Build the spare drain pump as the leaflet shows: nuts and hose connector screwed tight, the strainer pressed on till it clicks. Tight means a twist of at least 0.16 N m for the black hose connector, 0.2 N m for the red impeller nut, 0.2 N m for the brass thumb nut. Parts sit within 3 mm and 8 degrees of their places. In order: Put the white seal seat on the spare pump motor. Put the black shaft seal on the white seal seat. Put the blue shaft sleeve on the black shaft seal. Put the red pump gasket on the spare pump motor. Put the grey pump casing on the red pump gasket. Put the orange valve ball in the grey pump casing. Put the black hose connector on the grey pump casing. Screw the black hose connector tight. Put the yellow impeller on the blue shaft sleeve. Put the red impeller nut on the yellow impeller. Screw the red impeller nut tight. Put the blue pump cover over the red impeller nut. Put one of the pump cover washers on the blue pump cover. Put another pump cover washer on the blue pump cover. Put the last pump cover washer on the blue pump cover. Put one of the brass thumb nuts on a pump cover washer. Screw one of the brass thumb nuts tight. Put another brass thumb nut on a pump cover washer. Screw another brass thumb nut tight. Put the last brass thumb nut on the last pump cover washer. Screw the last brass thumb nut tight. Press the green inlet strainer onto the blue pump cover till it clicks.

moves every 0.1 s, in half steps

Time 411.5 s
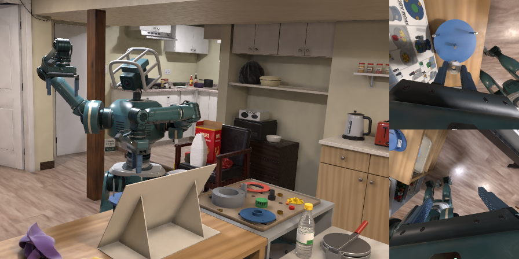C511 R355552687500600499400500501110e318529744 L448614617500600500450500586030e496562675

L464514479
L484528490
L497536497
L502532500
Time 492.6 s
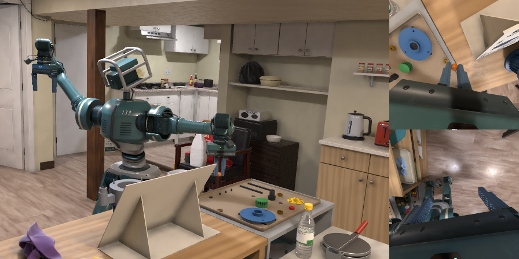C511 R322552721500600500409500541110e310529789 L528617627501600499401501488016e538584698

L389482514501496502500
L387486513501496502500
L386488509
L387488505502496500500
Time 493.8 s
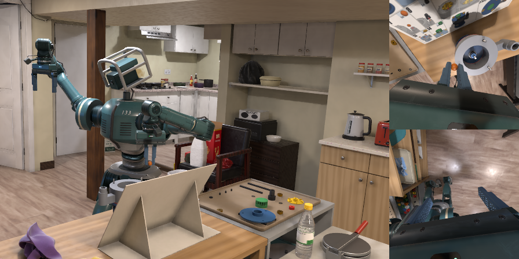C511 R322552721499600500409500541110e310529789 L460607617500600501402500480016e512578664

L408488438498496501500e412466449
L409488436498496500500e406468456
L409490436498496500500e397476460
L410496438498496500500e391482467
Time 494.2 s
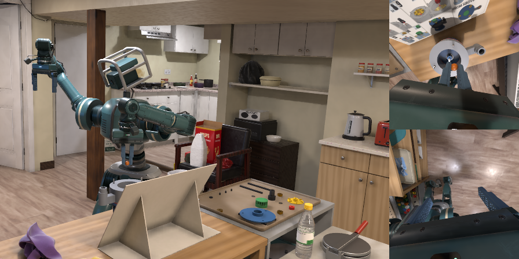C511 R322552721499600499409500541110e310529789 L440604603500600501403500477016e490572654

L416506442
L428516449498498501500
L451532463
L474544479
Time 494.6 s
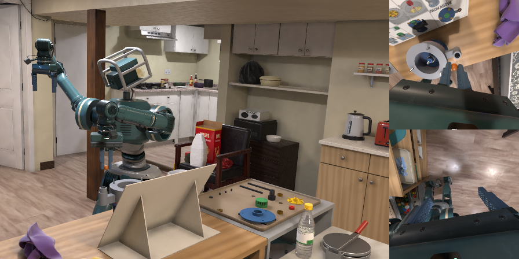C511 R322552721500600500409500541110e310529789 L425607593500600500403500475016e470571650

L492550492
L499546498
L502536499
L502524500
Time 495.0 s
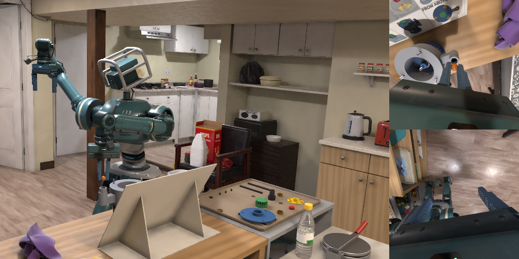C511 R322552721500600500409500541110e310529789 L424617592500600500403500475016e471576649

L500518500
L500516500
hold
hold
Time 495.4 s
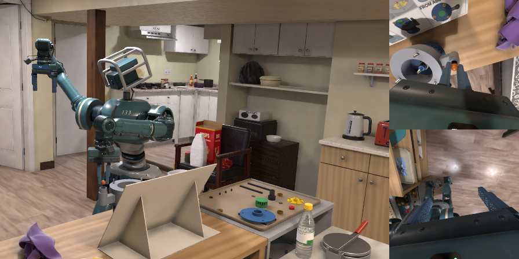C511 R322552721500600500409500541110e310529789 L424620592500600500403500475016e471577649

hold
L500500500
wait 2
L500502500
L500504502
L498508501
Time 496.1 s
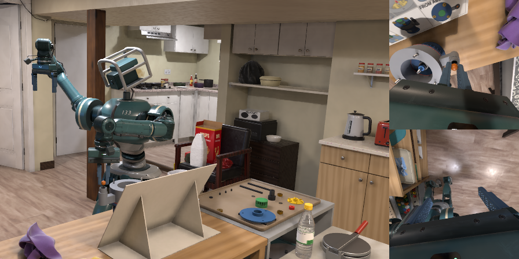C511 R322552721500600500409500541110e310529789 L424621592500600500403500475016e471577649

L500510502
L500510500
L500510500
L500512500
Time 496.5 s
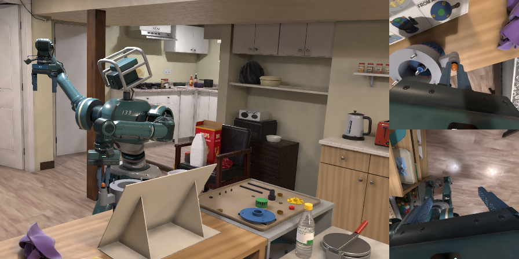C511 R322552721500600500409500541110e310529789 L423623592500600500403500475016e472578649

L500512500
L500508500
L500504500
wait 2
L500504500500500500514
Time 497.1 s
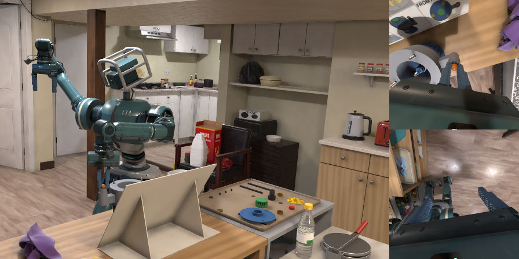C511 R322552721500600500409500541110e310529789 L423624592500600500403500475016e472579649

L500504500500500500509
hold
hold
L504490501
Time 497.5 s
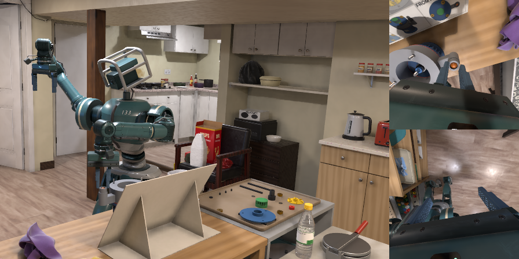C511 R322552721500600500409500541110e310529789 L423624592500600499403500475024e472579649

L508470502
L520452511500498500500
L541448525
L565460539500494500500
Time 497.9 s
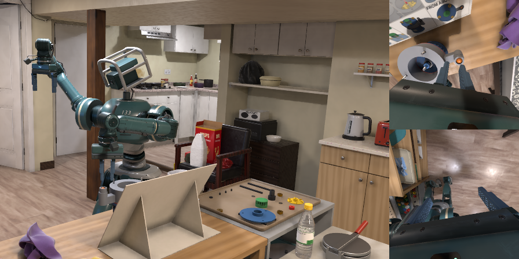C511 R322552721500600500409500541110e310529789 L428616595500600499403500474025e477576650

L585480548502488500500
L592496552502486500522
L594506554502486500500
L593512556502486500500
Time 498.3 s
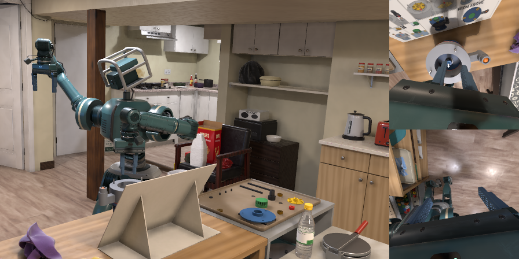C511 R322552721500600500409500541110e310529789 L447614606500600499406499465038e499577656

L595516557502488499500
L596516555502488499500
L594516554500488500500
L594516554500488500500
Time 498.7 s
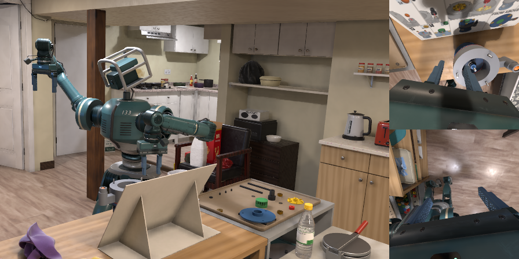C511 R322552721500600500409500541110e310529789 L467617617500600499410500457047e518581669

L594516554502488500500
L594516554502488500500
L594514552502488499500
L592514552502490499500
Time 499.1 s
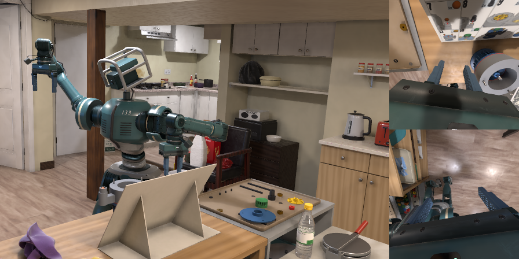C511 R322552721500600500409500541110e310529789 L487620629500600500414500449047e532583686

L592514554500490500500
L594514554500488500500e539512592
Re502500499 L594514554500488500500e530516588
L594516552502488499500e522516586
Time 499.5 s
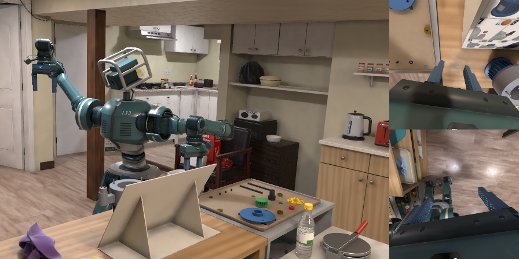C511 R322552721500600500409500541110e310529789 L507623641500600500419499442047e541586706

L594516552500488498500e515512582
L592516554500488500500e510504583
L592514554500488500500e506492582
L594514552500488498500
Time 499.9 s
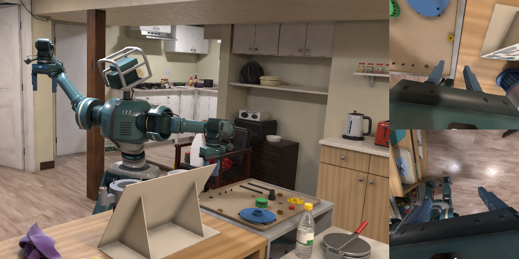C511 R322552721500600499409500541110e310528789 L527627653499600500424500435047e543587724

L594514552500488498500
L594514552500488500500
L594514552500488500500e493506552
L594516554500488498500e492506548
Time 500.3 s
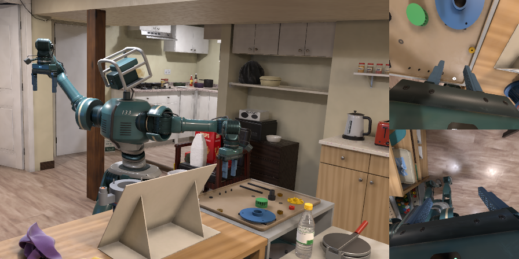C511 R322552721500600500409500541110e310529789 L548630664499600500430500428047e542587738

L594516554500488498500e492504539
L594514552500488500500e492504533
Re498500500 L594514552500488500500e494502523
L594516552500488498500e496500517
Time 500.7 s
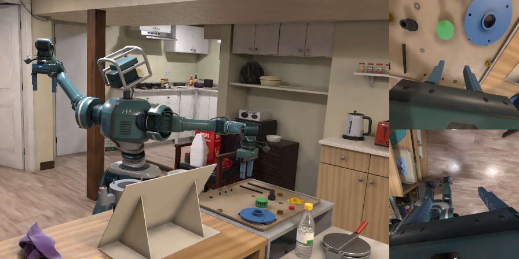C511 R322552721500600499409500541110e310528789 L568633676499600500437499422047e541587745

L594514552500488498500e498504508
L594514552500488498500
L594518554500486498500
L588520551500488498500
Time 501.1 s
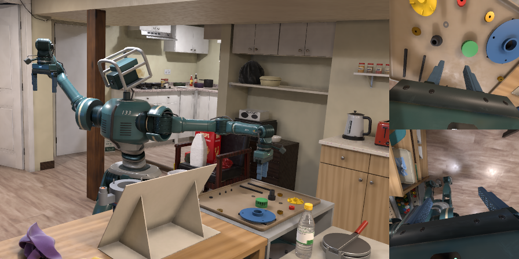C511 R322552721500600500409500541110e310529789 L588636688500600500445500417047e541587746

L580524545500490500500
L562532532500492500500
L539538518500496498500
L519540507
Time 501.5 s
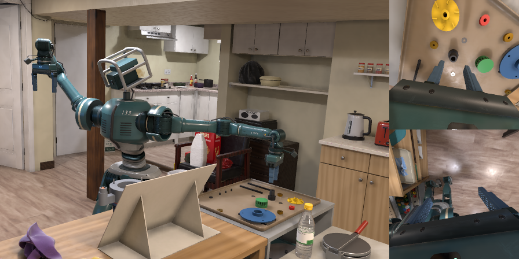C511 R322552721500600500409500541110e310529789 L601643695499600500450500414047e542588741

L508536502e499522496
L502530500
L500522498
L500514500
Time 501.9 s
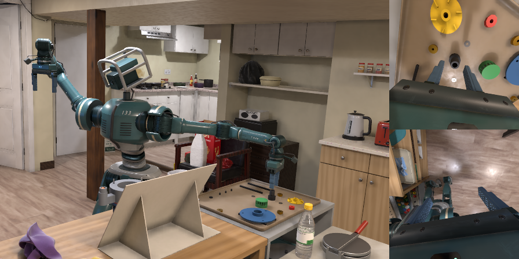C511 R322552721500600500409500541110e310529789 L602650696500600500450500414047e542592740

hold
hold
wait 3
L496500499
L492504498
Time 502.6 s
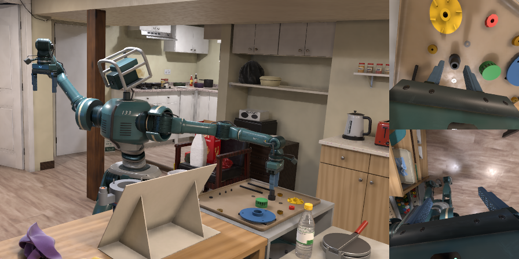C511 R322552721500600500409500541110e310529789 L602650696500600500449500414047e541592740

L492506500
L496508501
L498510501
L500512500
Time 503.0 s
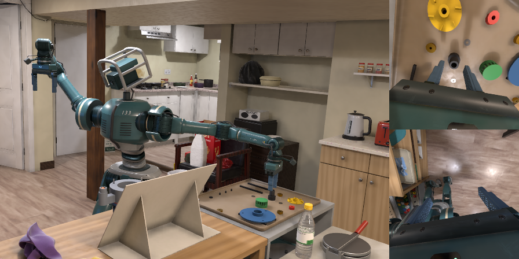C511 R322552721500600500409500541110e310529789 L600652696500600500450500414047e541593741

L500510500
L500510498
L500512500
L500512500
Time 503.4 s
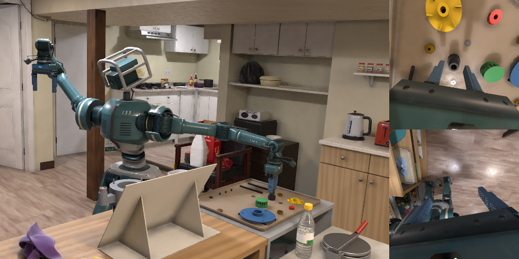C511 R322552721500600500409500541110e310529789 L601654696500600500449500414047e541594741

L500510500
L500510500
L500512500
L500512500
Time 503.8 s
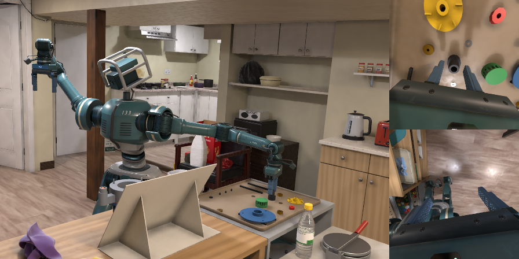C511 R322552721500600500409500541110e310529789 L601657696500600500450500414047e541595741

L500510500
L500510500
L500510500
L500512500
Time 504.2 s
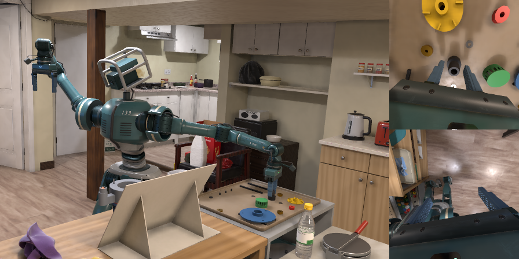C511 R322552721500600500409500541110e310529789 L600659696500600501449500414047e541596740

L500512500
L500510500
L500510500
L500512500
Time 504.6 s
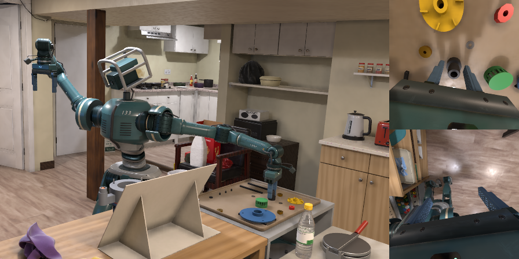C511 R322552721500600500409500541110e310529789 L600662696500600500449500414047e541597740

L500512500
L500510500
L500510500
L500512500
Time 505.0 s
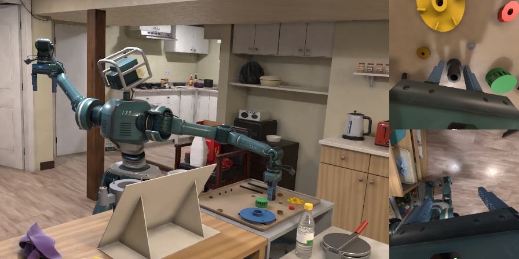C511 R322552721500600500409500541110e310529789 L600664696500600501449500414047e541598740

L500512500
L500510500
L500500500
hold
